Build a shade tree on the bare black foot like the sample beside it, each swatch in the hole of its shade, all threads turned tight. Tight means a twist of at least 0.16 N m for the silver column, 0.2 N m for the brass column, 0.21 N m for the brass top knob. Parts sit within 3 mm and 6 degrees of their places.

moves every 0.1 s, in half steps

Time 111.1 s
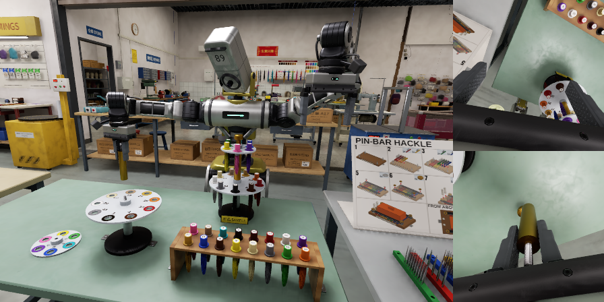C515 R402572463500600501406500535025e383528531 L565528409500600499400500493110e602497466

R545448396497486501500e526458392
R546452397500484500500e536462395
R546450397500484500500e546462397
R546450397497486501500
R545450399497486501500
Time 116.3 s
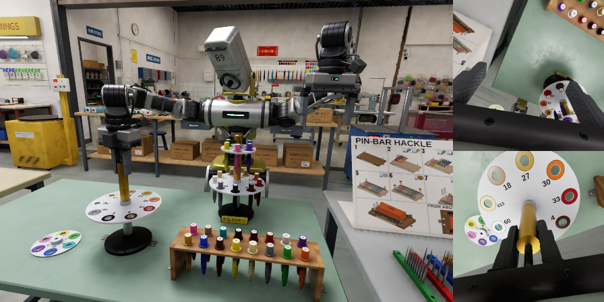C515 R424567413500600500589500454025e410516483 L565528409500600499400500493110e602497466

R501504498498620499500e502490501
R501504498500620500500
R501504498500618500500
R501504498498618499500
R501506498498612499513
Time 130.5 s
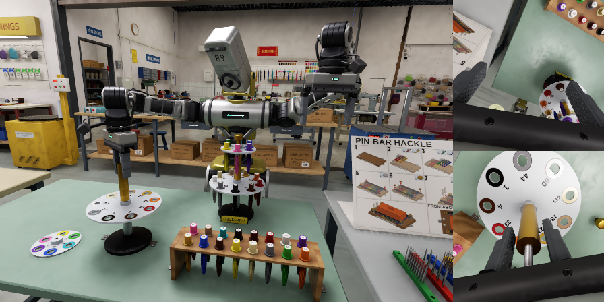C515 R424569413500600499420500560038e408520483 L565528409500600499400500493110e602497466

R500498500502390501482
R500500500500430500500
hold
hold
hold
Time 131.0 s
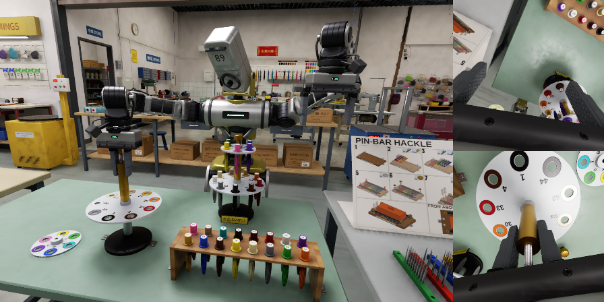C515 R424568413500600500401500511025e408521483 L565528409500600499400500493110e602497466

R500502500500500500493
R500502500500500500504
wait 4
R500502500500548500500
R500502500500594500500
R501502498500610500500
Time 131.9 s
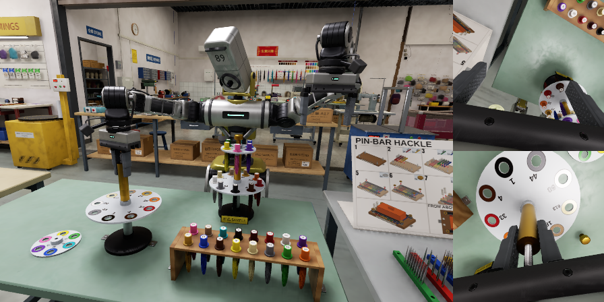C515 R424568413500600500415500553025e408520483 L565528409500600499400500493110e602497466

R501502498500612500500
R500502500498612499500
R500502500498612499500e499492502
R501502498500612500500
R501502498498612499500
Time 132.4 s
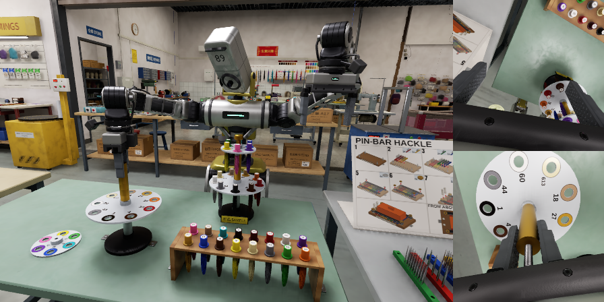C515 R424568413499600500494500600025e409519483 L565528409500600499400500493110e602497466

R500502500498612499500
R501502498498612499500
R501502498498612499500
R501502498498612499500e501488503
R501502498498612499500
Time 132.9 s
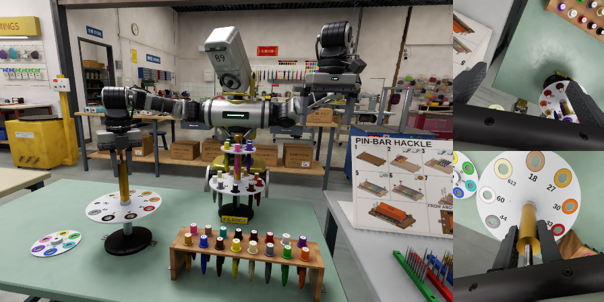C515 R424568413500600500590500544025e409518483 L565528409500600499400500493110e602497466

R501502498498612499500
R501502498500612500500
R501502498500612500500
R500502500498612499500
R500502500498612499500
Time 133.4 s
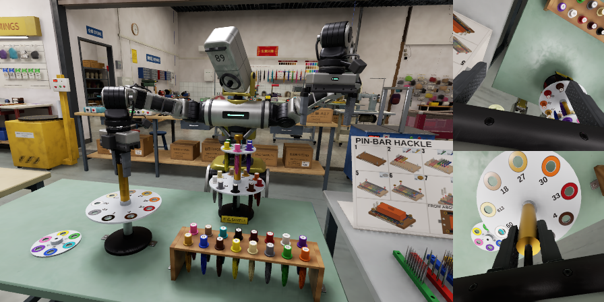C515 R424568413500600500582500443025e409516483 L565528409500600499400500493110e602497466

R501502498500612500500
R501502498500608500500
R501502498498596499500
R501502498500582500500
R501502498500574500500e503490502
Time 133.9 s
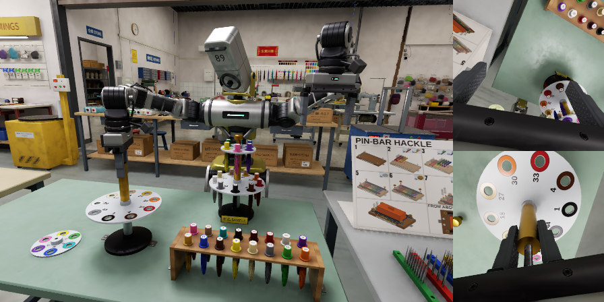C515 R424569413500600500506500400025e410515483 L565528409500600499400500493110e602497466

R500502500498572499500
R500502500500574500500
R501502498500574500500
R500502500500574500500
R500502500500576500500
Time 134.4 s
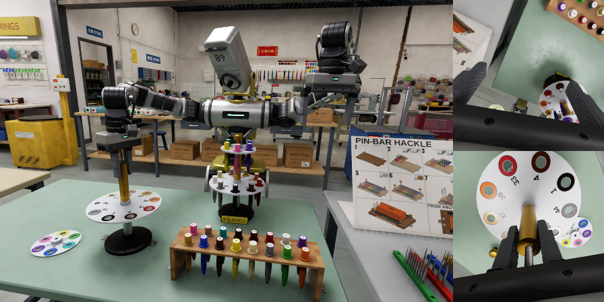C515 R424569413500600500442500419026e410514483 L565528409500600500400500493110e602497466

R500502500500576500500
R499502502500570500500
R499500502500544500500
R499500502500518500500
hold
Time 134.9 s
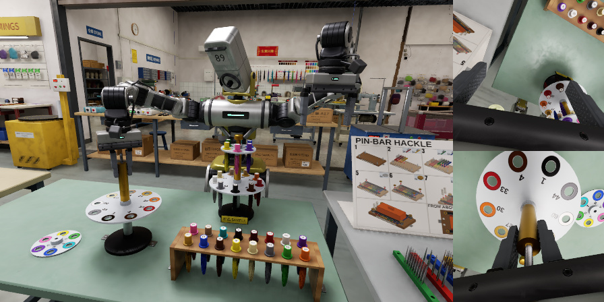C515 R424569413500600500415500448026e411513483 L565528409500600500400500493110e602497466

hold
R500500500500504500518
hold
R500500500
hold
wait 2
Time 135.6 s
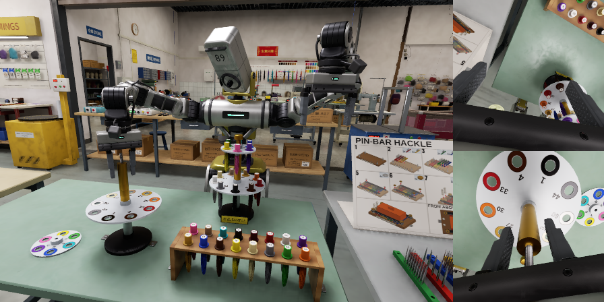C515 R424569413500600500414500449044e411513483 L565528409500600499400500493110e602497466

R500474500
R500448500
R501424503500498500500
R496414507500494500500
R489434514500486500500
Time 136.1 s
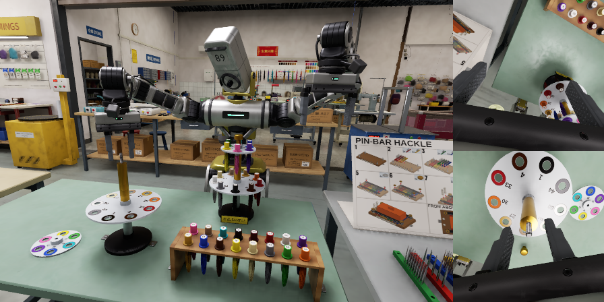C515 R424554413500600500415500448044e413507484 L565528409500600500400500493110e602497466

R480470525500478500500
R466512540500466500500
R457540551500456500500e443510552
R460542546500458500500
R472532534500470500500
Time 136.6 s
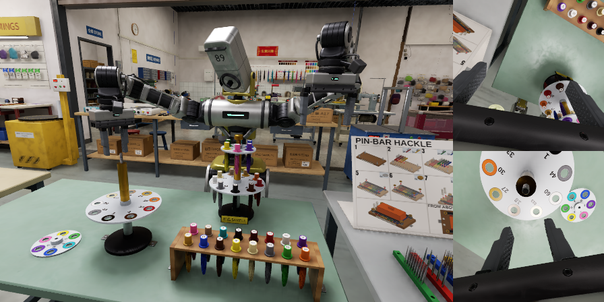C515 R415556424500600499436500423044e402508495 L565528409500600500400500493110e602497466

R487518518500484500500
hold
R500500500
hold
R500498500 L500498500
R500490500e501490498 L500490500e500490500
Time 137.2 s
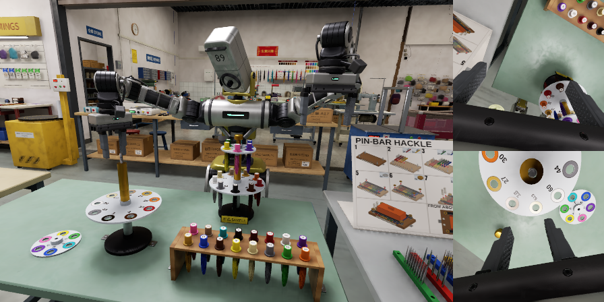C515 R413558426500600499441500419044e400509497 L565528409500600500400500493110e602497466

R500474500e501472498 L500474500e500474500
R500460500e501460498 L500460500e500462500
R500456500e501458498 L500456500e500458500
R500462500e501460498 L500462500e500460500
R500474500e501470498 L500474500e502470501
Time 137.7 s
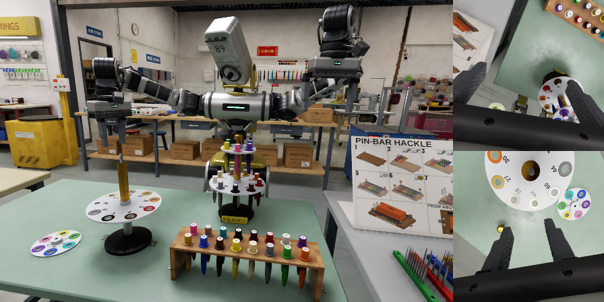C515 R413548426500600499441500419044e400499497 L565518409500600499400500493110e602487466

Le503486499
hold
hold
hold
hold
B498500501
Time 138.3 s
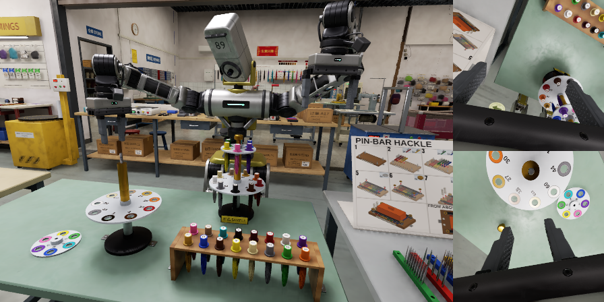C515 R413547426500600499441500419044e400497497 L565517409500600500400500493110e602485466

B491500507
B479500516
B466499525
R505496503 L503496507 B454499533
B446498540
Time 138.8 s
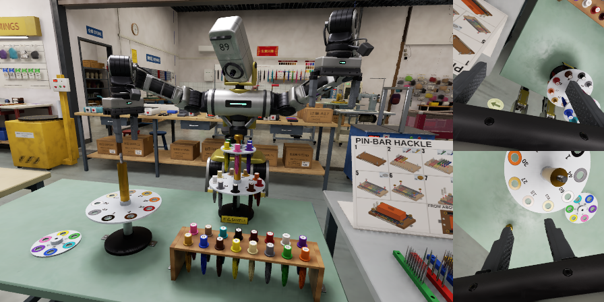C515 R424547433500600500447500415044e405497503 L576517426500600500401500486110e609485486

R502498501 L502498504 B441498544
B438497546
B439497545
B444498542
B451498537
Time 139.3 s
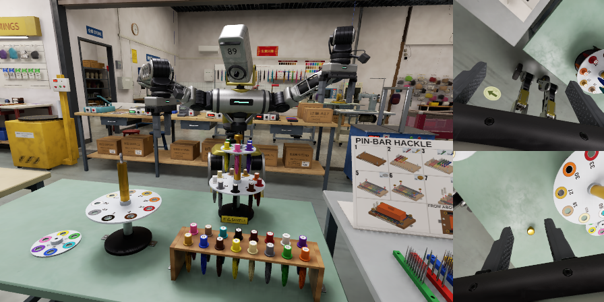C515 R447547453500600499463499407044e416497518 L598516472500600499405500470110e620485537

B460499530
B471499521
L498502496 B484500512
R497502498 B498500507
B513500513
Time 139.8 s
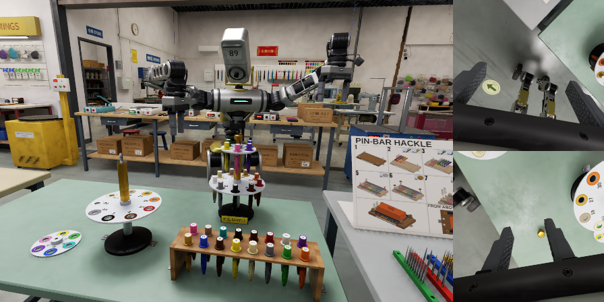C515 R455547461500600499470499405044e420497524 L604516492500600499407500463110e622485558

B526500528
R505502496 B538502545
R507502497 L505502499 B547503557
L505502499 B553503565
R502500497 B556503568
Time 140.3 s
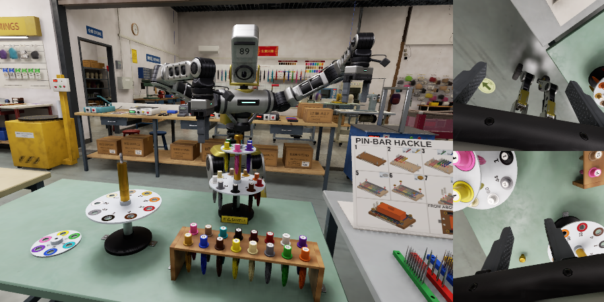C515 R486547432501600500487500401044e440497488 L627517488500600500415500447110e633485556

R501500498 L500500500 B556503567
B552503562
B544503554
B534502542
R496498502 B521501526
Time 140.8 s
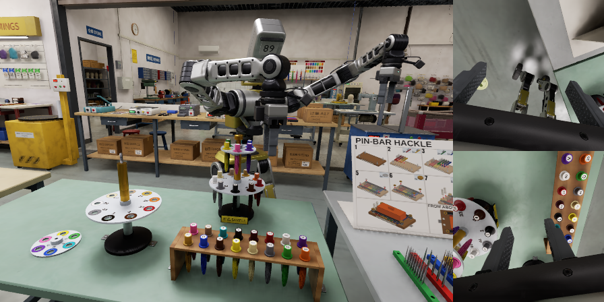C515 R531547404500600500509500400044e474497448 L657517490500600500429500430110e647486558

R495498501 L496498500 B508500510
R492498502
hold
hold
hold
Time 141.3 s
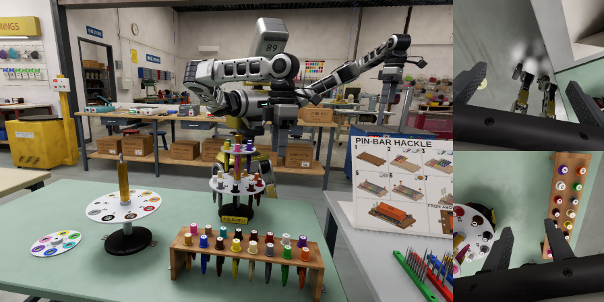C515 R534547402501600500511500401044e476497446 L658517491500600500430500428110e647485558

hold
hold
R491510495500476500500
R484520488500450500500
R477530484500426500500
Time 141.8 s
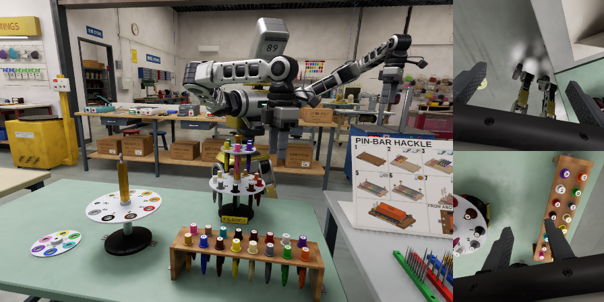C515 R532549401501600500529500404044e475499446 L658517491500600500430500428110e647485558

R470536480500408500497
R469540479499400502500
R470540477499398502497
R470538477500398500500
R467538477500398500496e487520499
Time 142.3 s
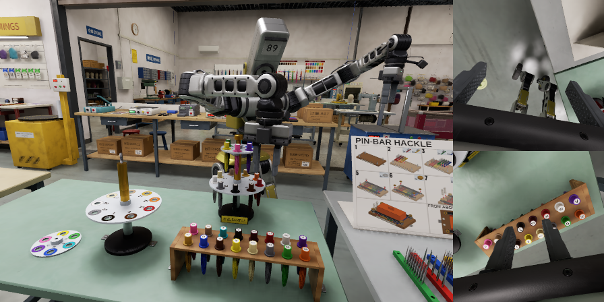C515 R524560395500600500594500465038e471506444 L658517491500600500430500428110e648485558

R469538479504398500500e497518498
R470538480511400502496e514516492
R470536480517404506500
R469534481520406510500
R472534481521408512500
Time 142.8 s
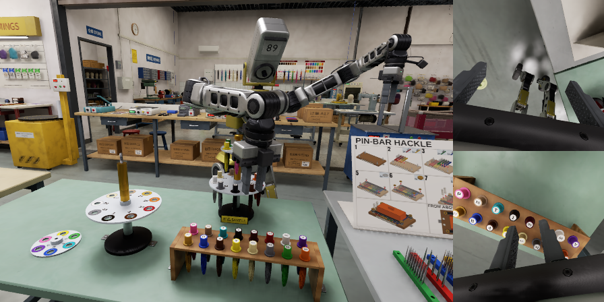C515 R515570389493599510584501554030e477511442 L658517491501600500430500428110e648485558

R472534481517410515500
R472534481512412519500
R474538482509418520500
R481550486507438516500
R487564490503460511500
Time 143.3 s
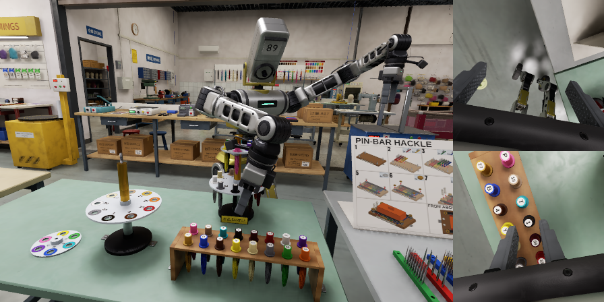C515 R508581385469595508524500597030e487517440 L658517491500600500430500428110e648485558

R496564495500480504500
R500558500
R500550500
R500544500
R500526500
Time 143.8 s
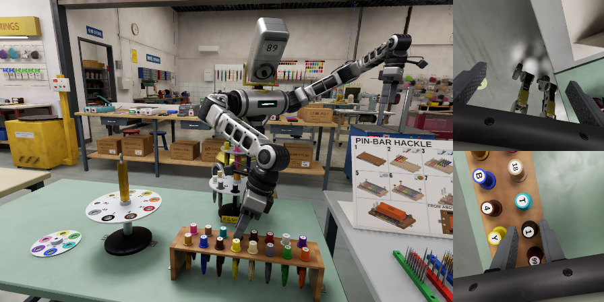C515 R507596384466594505515500599030e489525440 L658517491500600500430500428110e648485558

R500508500
hold
R500500500
R500500500500500500483
hold
hold
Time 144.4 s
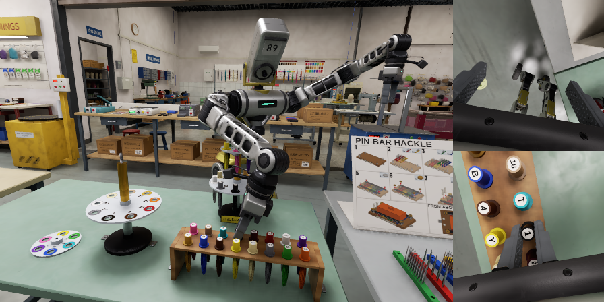C515 R507597384466594505515500599017e489525440 L658517491500600500430500428110e648485558

hold
R500496500
R500474500
R500446500
R500418500
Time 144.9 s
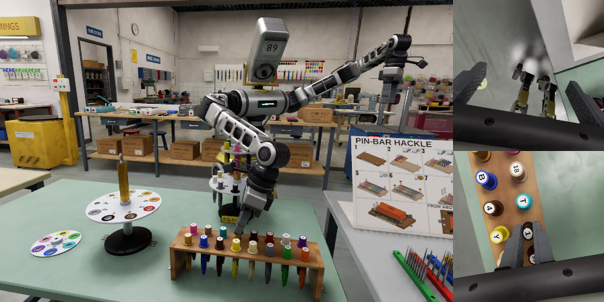C515 R507591384466594505515500599013e487522440 L658517491500600500430500428110e648485558

R498398499
R487394502
R470402503e471450508
R436434505e448460513
R404468507
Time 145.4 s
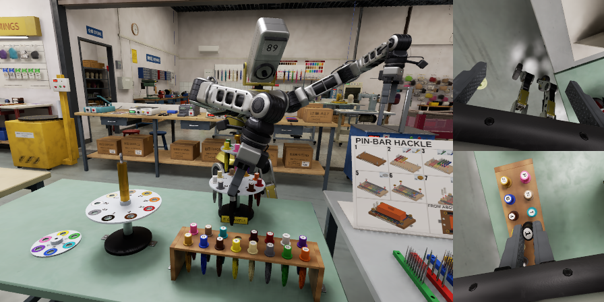C515 R500566385466594505515501599013e479509442 L659517491500600500430500428110e648485558

R386490510
R384496509
R384498509
R383498508
R383498508
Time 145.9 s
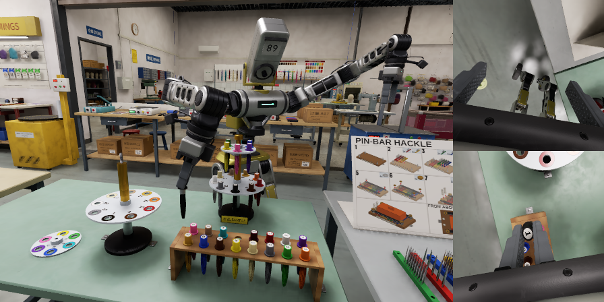C515 R468564387467594505515500599013e456510450 L658517491500600500430500428110e647486558

R384498509
R384498509
R384498509
R389498510
R399500509
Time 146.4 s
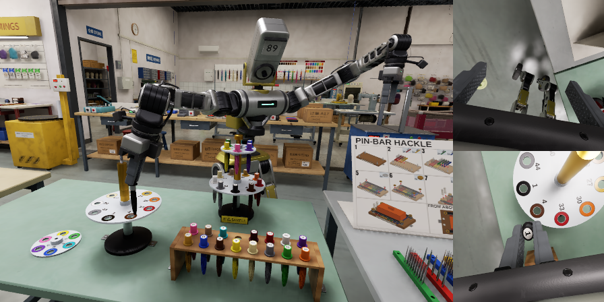C515 R436564390467594505515500599013e442515459 L658517491500600500430500428110e647486558

R421500506
R446500504
R471500501
hold
hold
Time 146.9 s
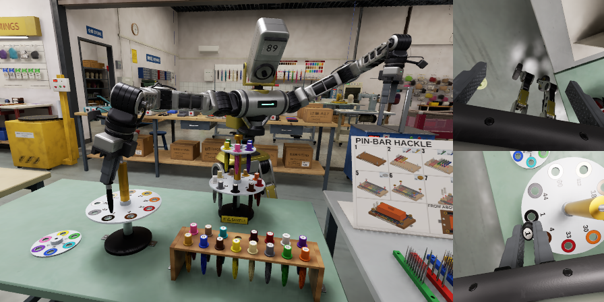C515 R423564391467594505515500599013e440516461 L658517491500600500430500428110e647486558

hold
R490508501498500492500
R479516504496500484500
R482512503498500487500
hold
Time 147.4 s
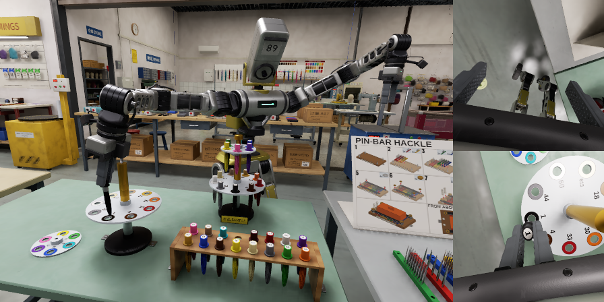C515 R420566392474596504515500599013e439517462 L658516491501600500430500428110e647486558

hold
hold
hold
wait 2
R499500502
hold
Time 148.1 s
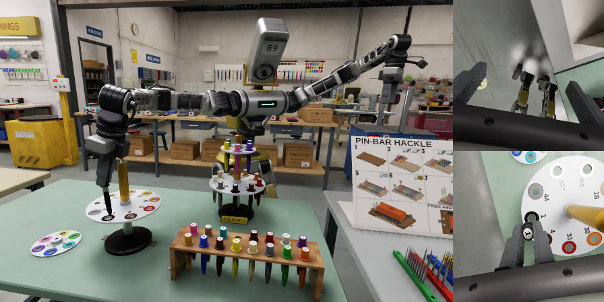C515 R420566392474596504515500599013e439517462 L658517491500600500430500428110e647486558

hold
hold
R500504500
R500508500
R500510500
R500510500
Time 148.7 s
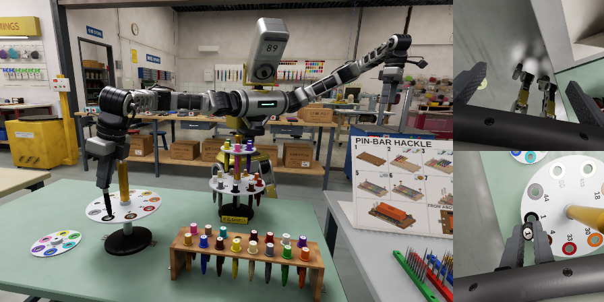C515 R420568392474596504515500599013e439517462 L658517491500600500430500428110e647486558

R500512500
R500500500
hold
hold
hold
hold
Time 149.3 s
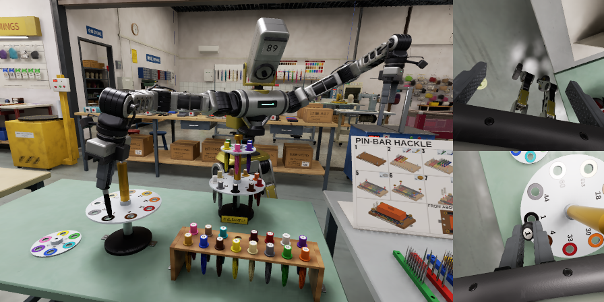C515 R420568392474596504515500599014e438517462 L658517491500600500430500428110e647486558

R500500500
hold
R500496500501500505500
R500490500503500514500
R502490501502500515500
R502494501
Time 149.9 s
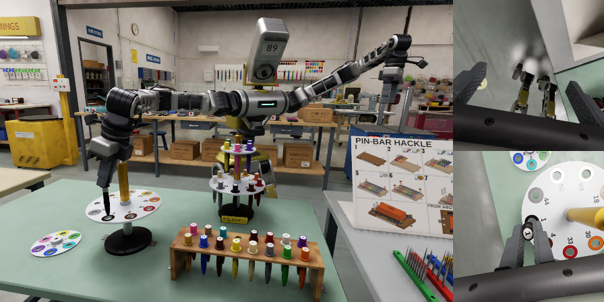C515 R421566392466594505515500599013e439517461 L658517491500600500430500428110e647486558

R499508502
R498526499
R498540499
R500546500
R499556502
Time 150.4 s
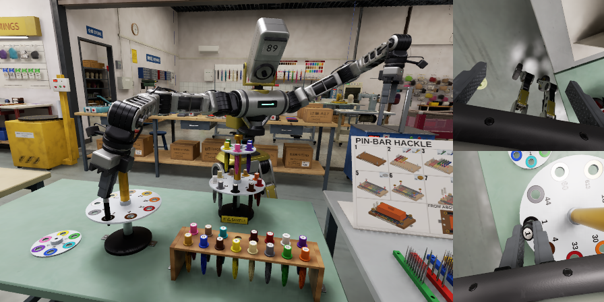C515 R420574392466594505515500599013e439519461 L658517491500600500430500428110e647486558

R497570501
R498568499
R500552500
R500530500
hold
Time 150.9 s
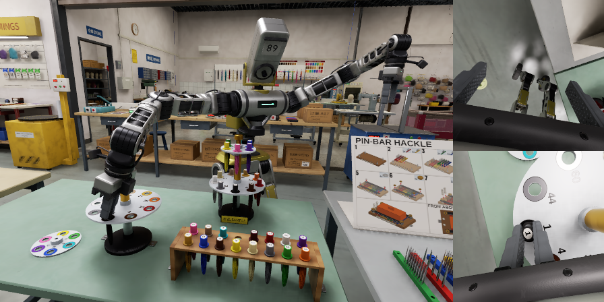C515 R420589392466594505515500599014e441522460 L658517491500600500430500428110e647486558

hold
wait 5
R501500498500500500515
hold
R500500500
hold
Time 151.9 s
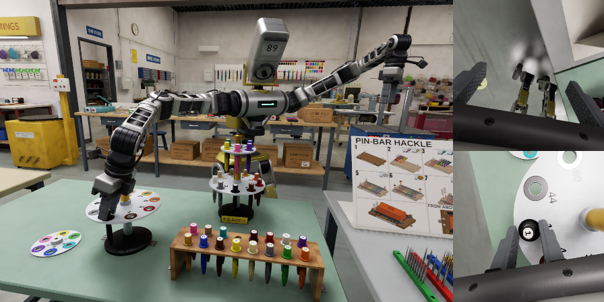C515 R420589392466594505515500599029e441522459 L658517491500600500430500428110e647486558

R500492500
R500468500
R500444500
R502428501
R508430498500502500500
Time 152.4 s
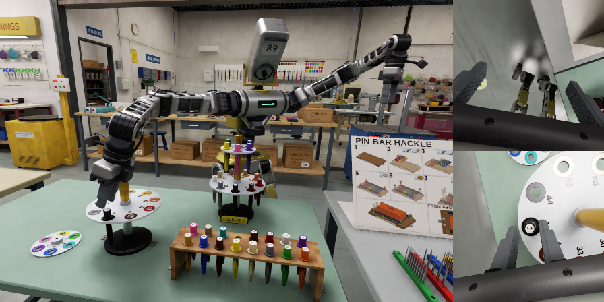C515 R420578392466594505515500599029e439520461 L658517491500600500430500428110e647486558

R530458493500506496500
R558488486500508493500
R588506479499512490500
R611512476497516486500e539484470
R622512473496520484500e546488467
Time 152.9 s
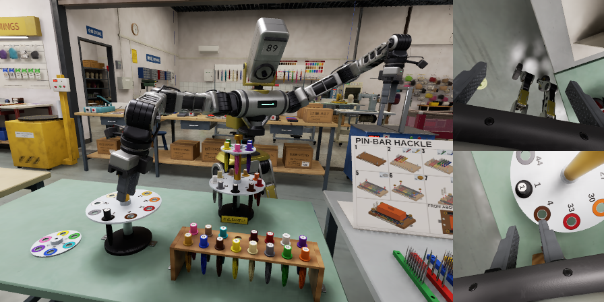C515 R439574388474596507524500597029e446517456 L658517491501600500430500428110e647486558

R624510473496520484500e551494466
R624512473496518484500
R623512472493518484500
R623512472493518484500
R623512472493518484500
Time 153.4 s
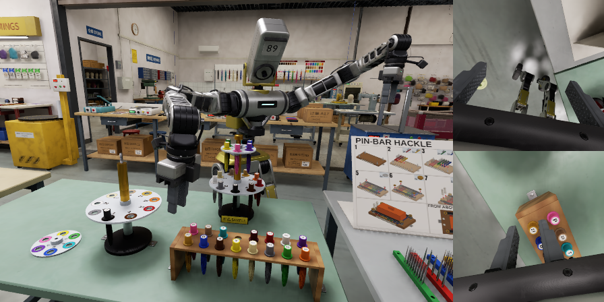C515 R470577381489599505540500592029e461516447 L658517491500600500430500428110e647486558

R620514472492518486500
R605522477493516489500
R568540485495510492500
R531558491496504495500
R509560496
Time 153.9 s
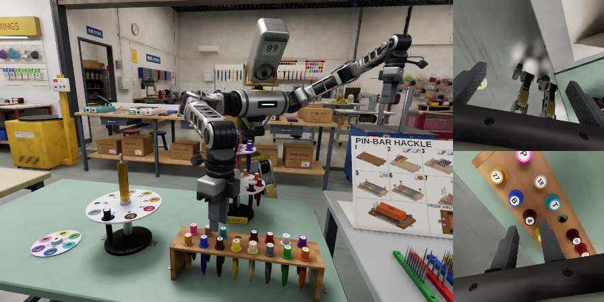C515 R496586374499600500552500585029e473521442 L658517491500600500430500428110e647486558

R503554499
R500548500
R498540499500500500500
R500524500
hold
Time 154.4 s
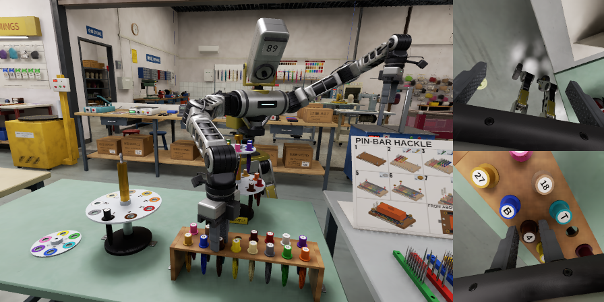C515 R496598374500600500552500585029e476527441 L658517491500600500430500428110e647486558

hold
hold
R498498499500500500484
hold
R500500500
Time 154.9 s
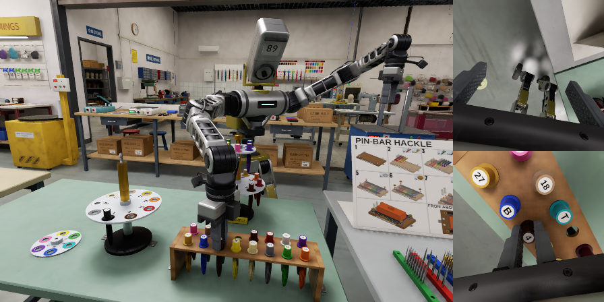C515 R496598374500600500552500585016e476527441 L658517491500600500430500428110e647486558

hold
R500494500
R500470500
R500438500
R500408500
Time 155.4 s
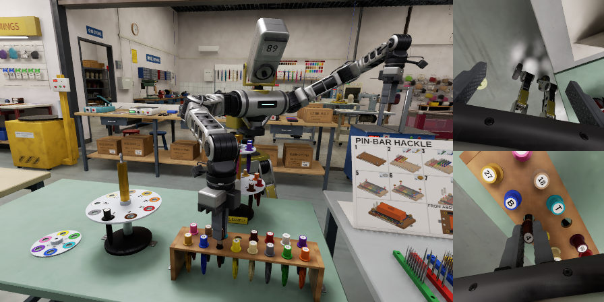C515 R496589374500600500552500585013e474523442 L658517491500600500430500428110e647486558

R495390501
R479390508
R456408515e459454517
R422446525
R395478534
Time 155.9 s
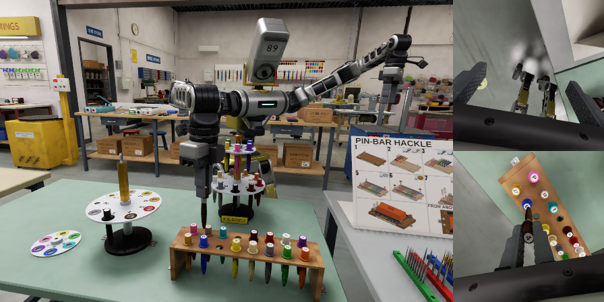C515 R483566379500600500552500585013e463512446 L659517491500600500430500428110e647486558

R381494538
R381498538
R383498539
R383498539
R387498536
